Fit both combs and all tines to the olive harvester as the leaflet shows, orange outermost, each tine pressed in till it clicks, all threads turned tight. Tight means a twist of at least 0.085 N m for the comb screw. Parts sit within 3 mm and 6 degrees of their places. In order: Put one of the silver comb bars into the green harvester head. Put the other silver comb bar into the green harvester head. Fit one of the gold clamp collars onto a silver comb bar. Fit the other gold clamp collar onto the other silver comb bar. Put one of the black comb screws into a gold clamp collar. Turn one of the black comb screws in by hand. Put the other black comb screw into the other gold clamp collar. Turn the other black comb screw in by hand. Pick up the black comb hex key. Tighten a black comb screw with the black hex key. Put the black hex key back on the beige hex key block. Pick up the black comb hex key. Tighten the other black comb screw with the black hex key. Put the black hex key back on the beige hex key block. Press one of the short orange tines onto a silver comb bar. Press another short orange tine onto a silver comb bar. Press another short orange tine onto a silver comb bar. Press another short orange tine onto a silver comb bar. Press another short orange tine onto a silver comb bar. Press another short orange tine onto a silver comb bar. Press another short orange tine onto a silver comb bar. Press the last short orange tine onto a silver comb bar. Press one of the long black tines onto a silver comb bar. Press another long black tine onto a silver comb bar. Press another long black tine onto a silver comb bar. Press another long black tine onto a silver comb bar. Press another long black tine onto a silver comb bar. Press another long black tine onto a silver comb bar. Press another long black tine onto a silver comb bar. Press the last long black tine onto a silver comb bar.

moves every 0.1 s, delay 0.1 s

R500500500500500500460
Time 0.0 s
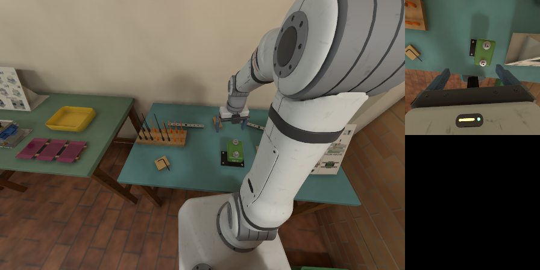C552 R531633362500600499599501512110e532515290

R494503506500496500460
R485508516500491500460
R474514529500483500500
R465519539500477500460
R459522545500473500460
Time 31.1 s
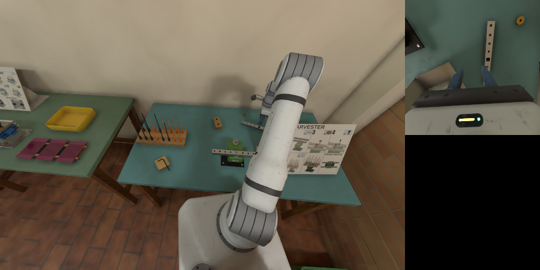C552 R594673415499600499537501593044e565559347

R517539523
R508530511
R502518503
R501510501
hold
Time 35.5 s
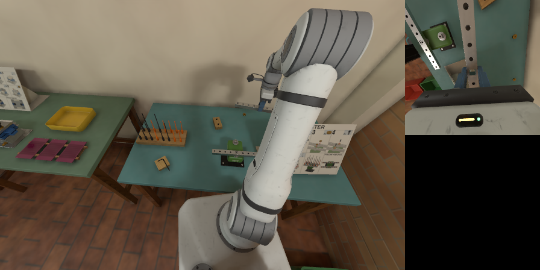C552 R569628389500600500525500597024e545523312

R455502452500492500500
R456512452500493500500
R459524456499494500500
R465537462499494501500
R473548471500495501500
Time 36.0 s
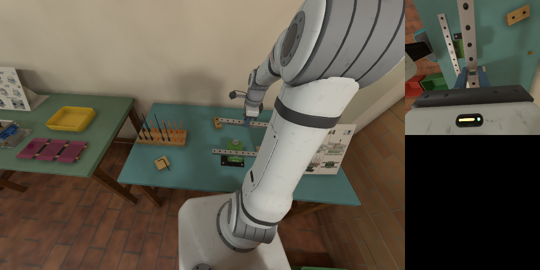C552 R548636367500600500513500599024e537517298

R481555480500497501500
R489550488
R495537495
R498522498
R499511499500499500500
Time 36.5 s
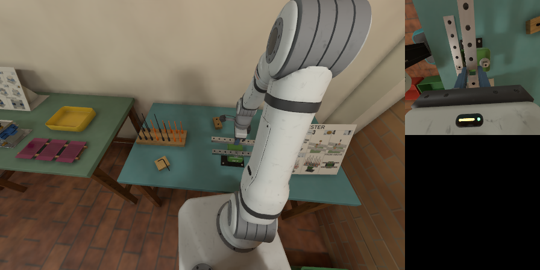C552 R543658361500600500511500599024e537522310

R500505499
R500501500
hold
hold
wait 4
R504502512503500497500
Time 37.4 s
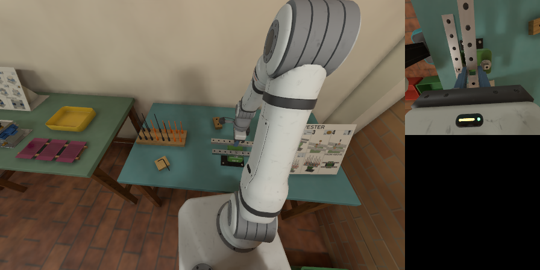C552 R543659361500600500510500600024e537522311

R507505523505500494500
R507509525505499494500
R505512518503499496500
R503510508502500498500
R501507503
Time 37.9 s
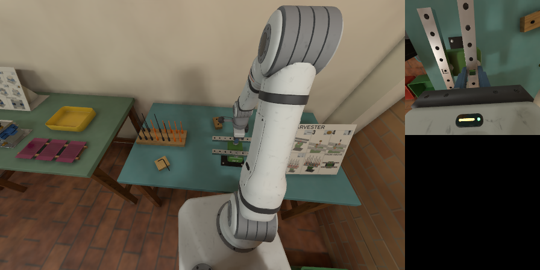C552 R545664370507600505509494599024e537526319

R501503501
R502501501
R503500502
R503500502
R503501501497500504500
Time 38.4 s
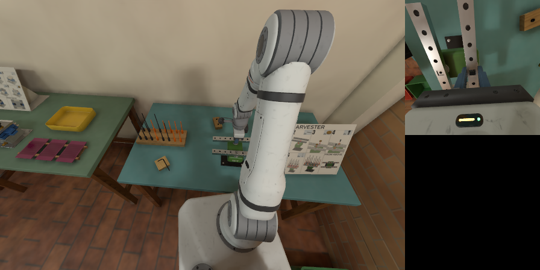C552 R546665371507600506509493599024e537527320

R502500501494500507500
R501501500495500506500
R500502499
hold
hold
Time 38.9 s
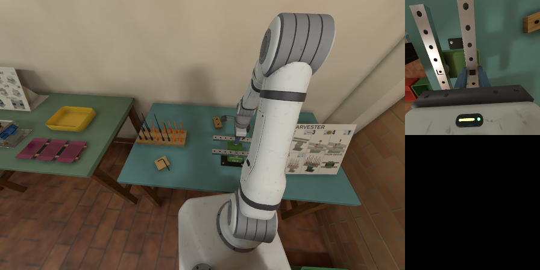C552 R546666371500600500509500600024e540528322

hold
R500505500
R500509499
R500508499
hold
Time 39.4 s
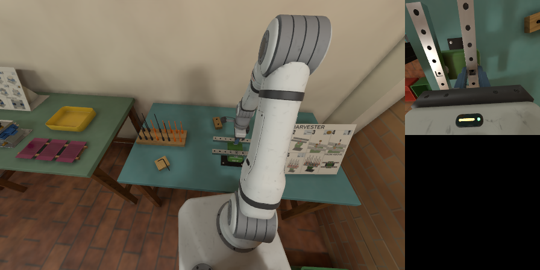C552 R546669371500600500509500600024e540530324

hold
R500500499499500501516
hold
R500501500500500500500
hold
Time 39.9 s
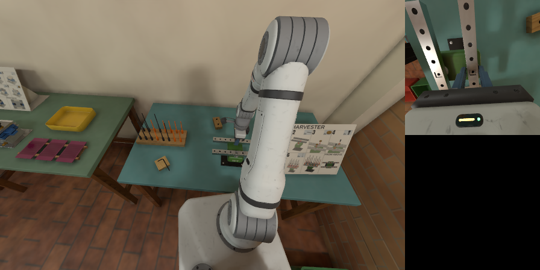C552 R546669371499600500509501600039e540530325

hold
R500499500
R500497500
R500485500
R500471500
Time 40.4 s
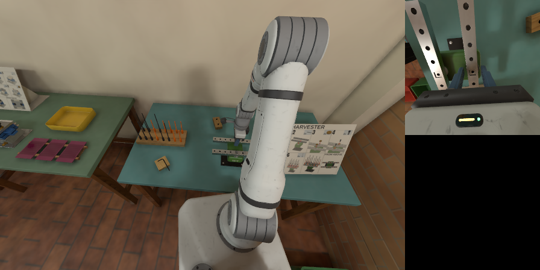C552 R546668371500600500509500600040e540529323

R501452500
R502441500
R507434503500499500500
R514436505500498499500
R527443512500497498500
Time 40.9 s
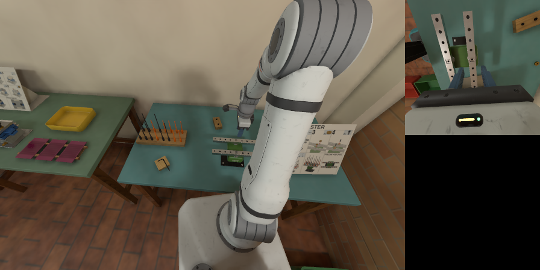C552 R548642372500600501508499600040e538519303

R540453518499496498500
R552469524499494497500
R559484527500493497500
R562499527500493496500
R563508528500493496500
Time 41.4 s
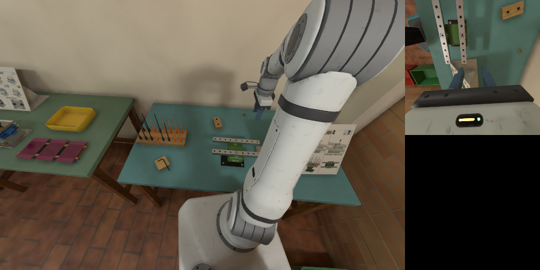C552 R570625382503600501499499600040e545521306

R563515528500492496500
R562519528501492496500
R562521527501493496500
R561521528501493496500
R561522528501493496500
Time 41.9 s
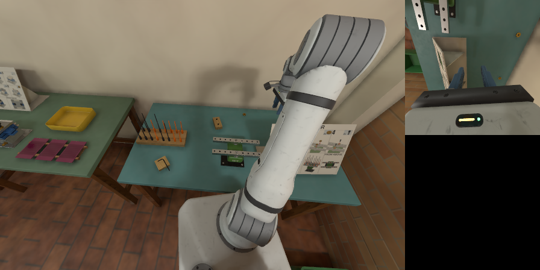C552 R601632395509600502487499599040e560532322

R561523528501493496500
R561524527501493496500
R559526527501493496500
R557530526501493496500
R555535525501493496500
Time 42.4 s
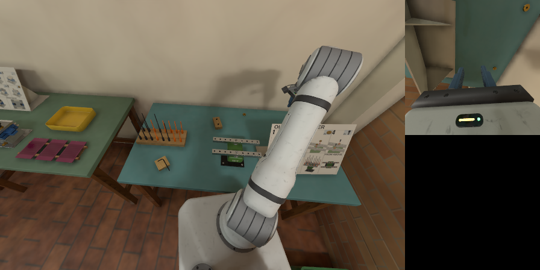C552 R630643409514599504475499597040e577552336

R552541523501494497500
R548547521501494497500
R541554519501495497500
R534559516501496497500
R525563512501497498500
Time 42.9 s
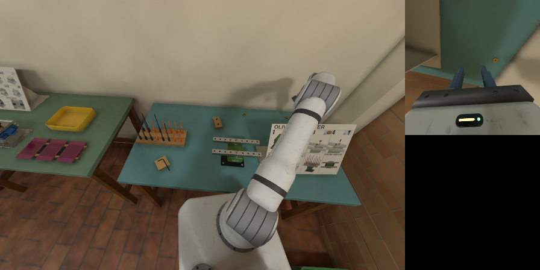C552 R654665420518598507465500594040e590583346

R518562508
R510552504501499499500
R504538502
R501519501
hold
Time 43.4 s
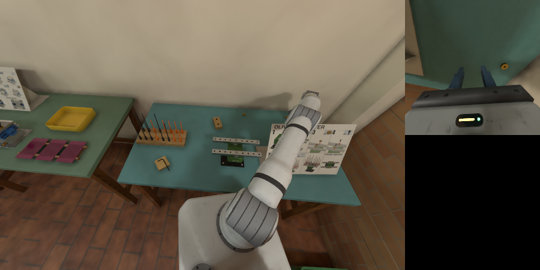C552 R660689423519598508463500593040e594604348

hold
hold
B503500500
B510500500
B521500500
B531500500
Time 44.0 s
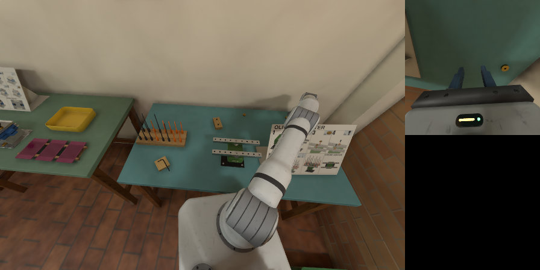C552 R660690423519598508463499593040e594604350

B537500501
B539500501
B538500501
R500500500 B533500501
B524500501
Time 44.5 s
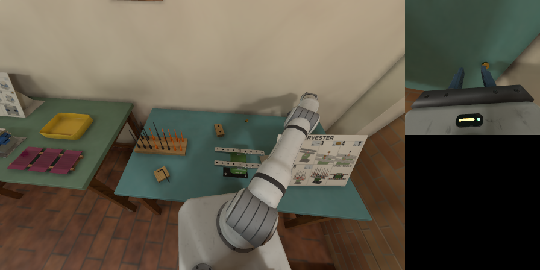C552 R660690423519598508463500593040e594604350

hold
hold
hold
hold
hold
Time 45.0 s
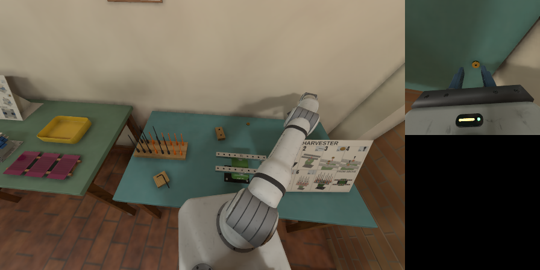C552 R660690423519598508463499593040e594604349

hold
B500500500
hold
hold
hold
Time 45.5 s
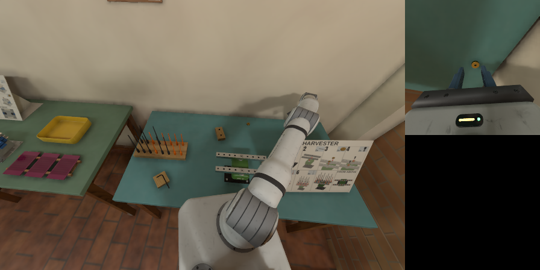C552 R660690423519598508463500593040e594604348

hold
hold
R501508504503500491500
R502515508506500483500
R502521509506499486500
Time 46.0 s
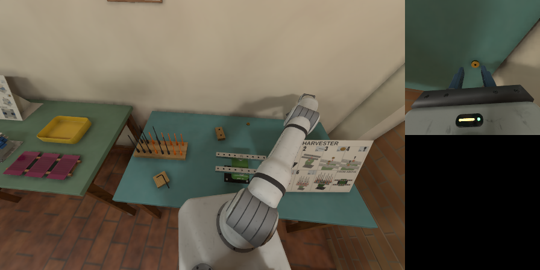C552 R661693424530595511463500593040e592600349

R506522507
R507520503
R505513502
R502506501
R502505500
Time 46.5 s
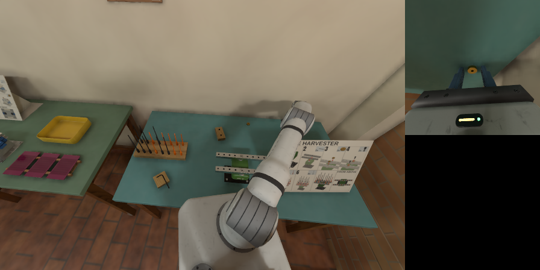C552 R663701426534593514463500593040e593607350

hold
hold
R501502500500500500460
hold
hold
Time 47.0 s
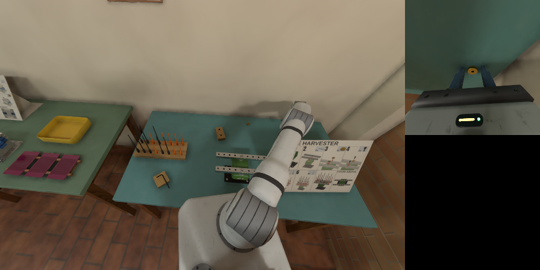C552 R663701426534593514463500593030e593608350

hold
R500502501
hold
R500500501
R500488500
R499472499
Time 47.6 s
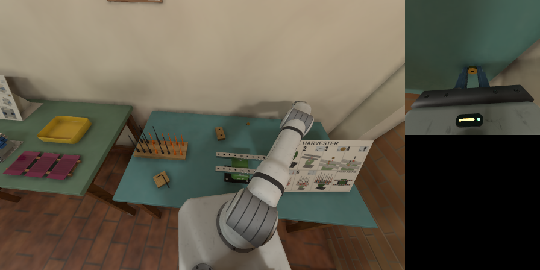C552 R663700426534593514463500593021e592607350

R496450494
R491439488500502500500
R485435482500503500500
R478439475500503500500
R472445468499504500500
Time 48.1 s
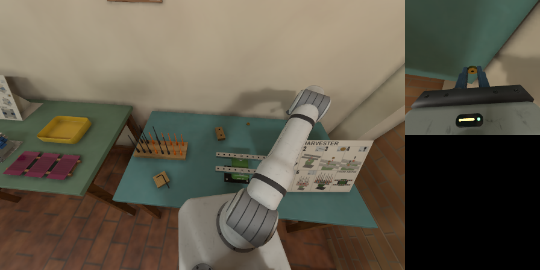C552 R658673420536592514465499594021e588576345

R468450462499505501500
R465456457499506501500
R463461454499506501500
R461465452499506500500
R459468451500506501500
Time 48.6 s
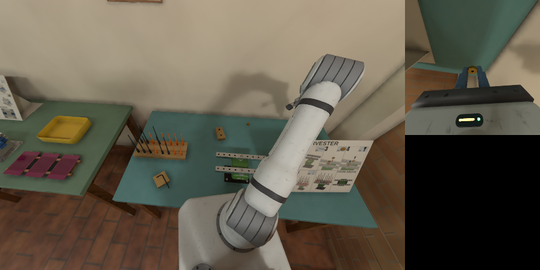C552 R641651399537592510474500597021e575545330

R459470450500506501500
R459471450499507501500
R459471451499507500500
R458471451499507500500
R458471449499506501500
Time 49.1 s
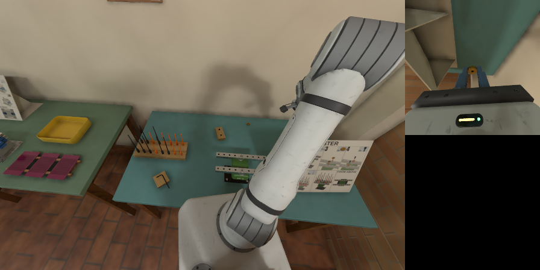C552 R620636374538592507485499599021e558525309

R458472449499506501500
R458476449500507501500
R457482448500507501500
R457495448499507501500
R459510450499507501500
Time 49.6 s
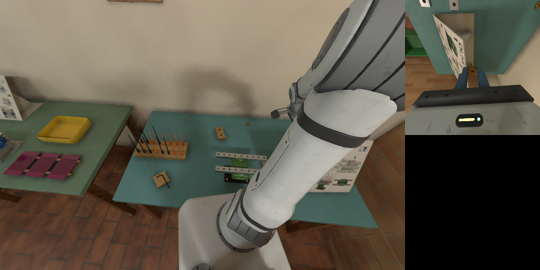C552 R599626349538593503496499600021e541515284

R467532461499505500500
R476547473499504501500
R487547486499502501500
R494535494
R498518498
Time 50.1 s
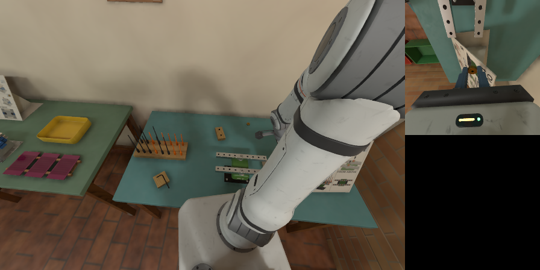C552 R589645336537593499502500600021e542515287

R499507499
hold
hold
hold
B498500500
B493500500
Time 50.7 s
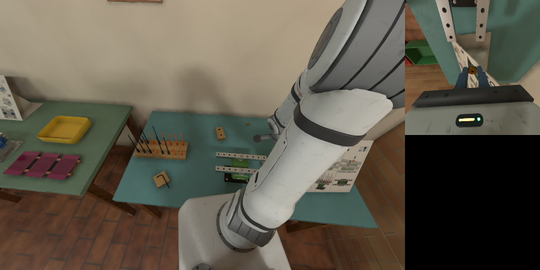C552 R589646336537593500501500600021e543516289

B484500500
B475500500
B467500500
B461500500
B454500500
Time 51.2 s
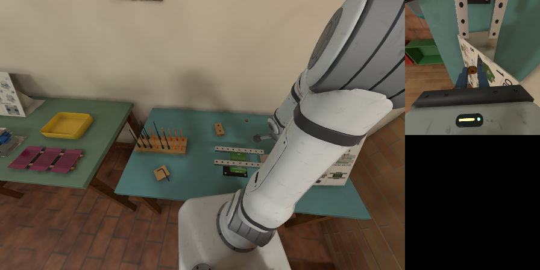C552 R589646336537593499501500600021e543516289

B449500500
B445500501
B442500501
B441500501
B443500501
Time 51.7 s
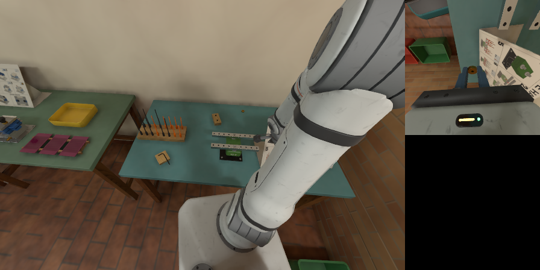C552 R589646336537593500501500600021e543516289

B445500501
B448500501
B454500501
B460500501
B467500501
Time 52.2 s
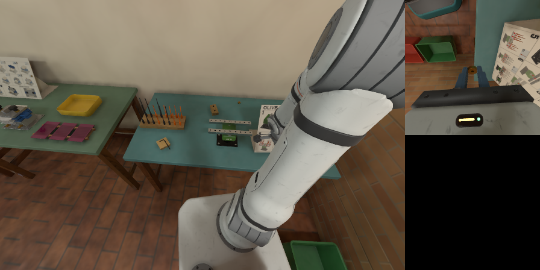C552 R589646336537593500501500600021e543516289

B476500501
B485500501
B494500502
R500500501 B504500509
B515500520
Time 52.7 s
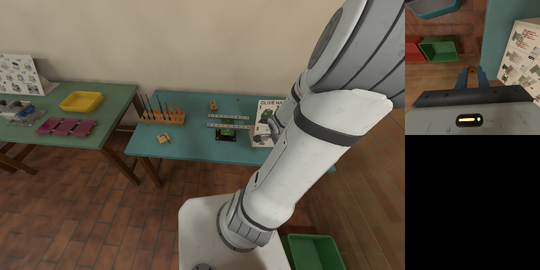C552 R588646336537593500501500600021e542516290

B526500536
R499500502 B535501551
B543501566
R499500501 B549503579
B552504587
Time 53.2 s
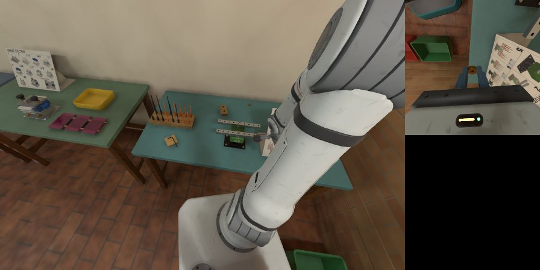C552 R588646336537593500501500600021e542516289

B552504593
B550505592
B547507585
B538506573
B528508558
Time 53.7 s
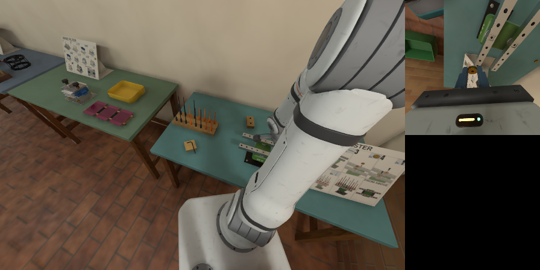C552 R588646336538593499502500600021e543516289

B519510530
hold
R502500497
hold
hold
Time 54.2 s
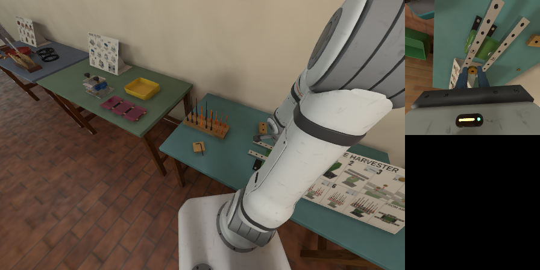C552 R589646336537593500501500600021e542516290

hold
hold
hold
hold
R500503500 B500500500
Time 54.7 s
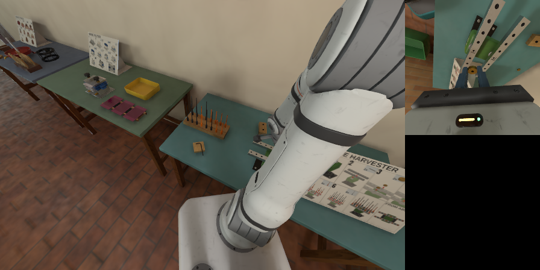C552 R589646336537593500501500600021e543516289

R500516501500501500500
R500530501
R499535503500501500500
R499530502500501501500
R499519500
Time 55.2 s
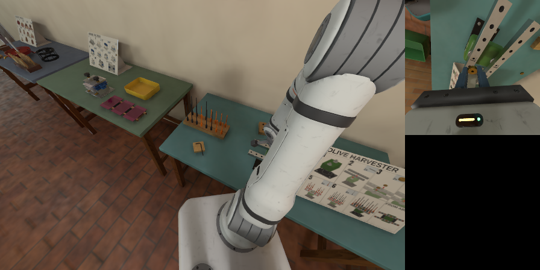C552 R589659337537593499503500600021e549520302

R500511500
hold
R500501500
hold
hold
hold
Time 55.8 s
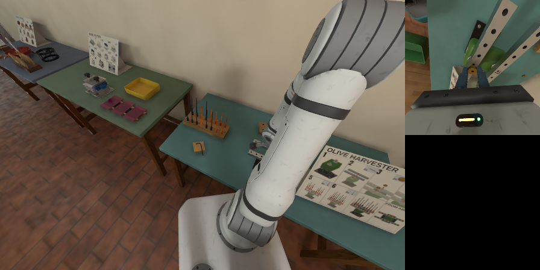C552 R589662337537593499503500600021e551521305

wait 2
R500505501
R500509503
R500511503
R500508502
R500504500
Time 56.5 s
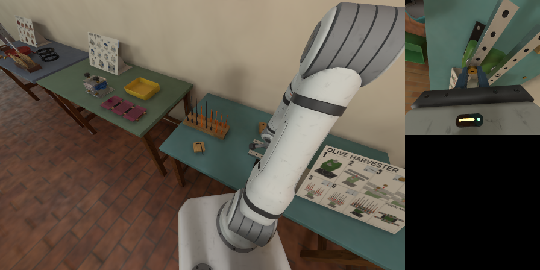C552 R589665338537593499503500600021e552523309

hold
hold
R500503499500500500519
hold
hold
hold
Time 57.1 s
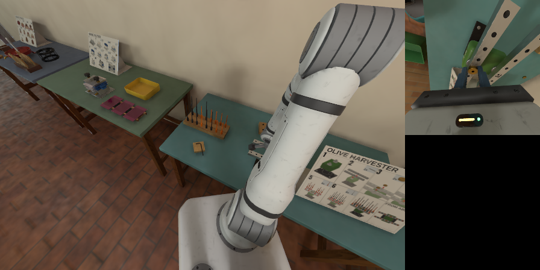C552 R589665338538593499503500600033e552523310

hold
hold
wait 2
R500500501
R501489502
R503475503500502500500
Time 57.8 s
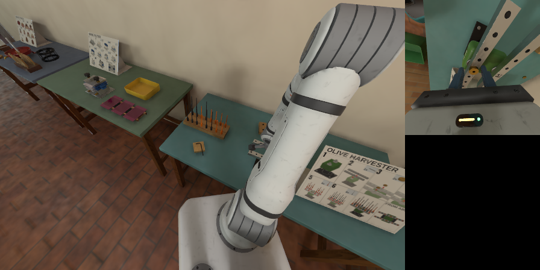C552 R589665338537593499503500600040e552523308

R511461510503510500500
R521459520506520501500
R533476534509531503500
R540498541511538503500
R543516544512541503500
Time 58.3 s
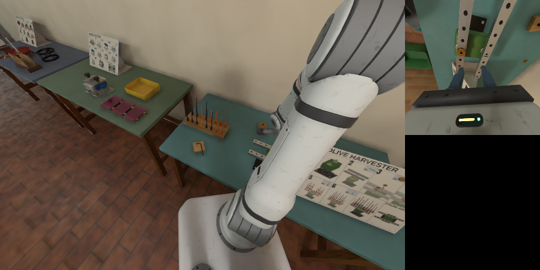C552 R598650348534594496534491593040e553521304

R543523544513540503500
R542526543513540503500
R543527543513540502500
R543527544513540502500
R542526544513540502500
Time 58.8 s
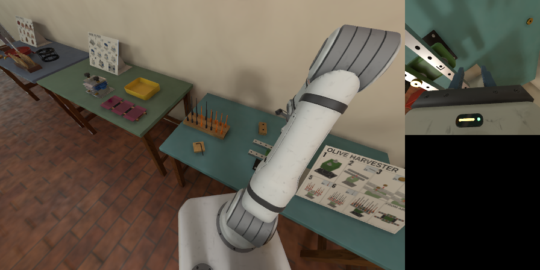C552 R619662369526596495586479546040e570538323

R542526544513540502500
R542526544513540502500
R543526544513540502500
R543526544513540503500
R543527544513541503500
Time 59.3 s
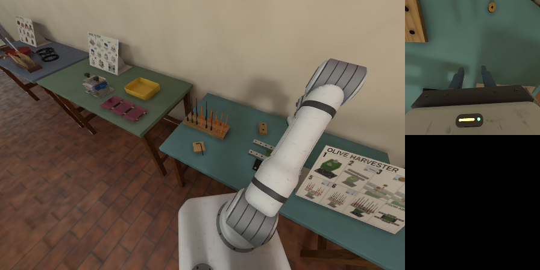C552 R640675391520598500595481475040e586561336

R542527544513540502500
R542526543513539501500
R540523541512537501500
R531518531510529501500
R520512521507519501500
